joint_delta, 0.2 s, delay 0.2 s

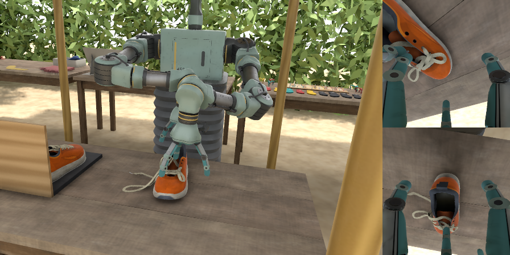R joints 81 10 -96 109 114 -111 72, 392 5 104, 2 -8 -100, 45 89 -7, 142, tips 0 -82 147, 71 41 147, -69 40 147. L joints 64 12 -60 77 105 -126 3, 562 43 104, 1 -8 -100, 11 99 -8, 142, tips 0 82 146, 70 -40 147, -70 -41 147. Torso joints 392. Base. Camera 1448 172 535, -94 -11 -32, -13 99 5

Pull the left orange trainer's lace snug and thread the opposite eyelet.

R527492503502526500509500t500499499i500500500m488506494 L521513491519542484521500t500500500i514496493m500501500 B500500500
